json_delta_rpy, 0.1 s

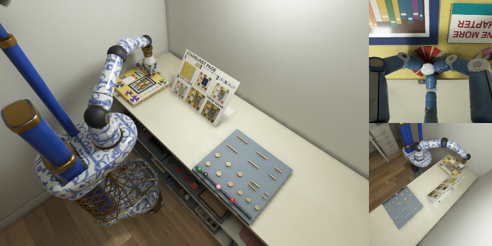R 593 328 25, 0 0 -100, 50 86 0, 17, tips 0 -21 133, 12 7 132, -12 8 133. Base. Camera -66 -723 983, 42 45 -79, 72 -69 0

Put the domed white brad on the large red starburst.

{"arm": {"position": {"x": 0.1, "y": 0.1, "z": -0.7}, "grip": 0.01, "middle": {"middle_x": -0.3, "middle_y": -1.6, "middle_z": -0.1}}}
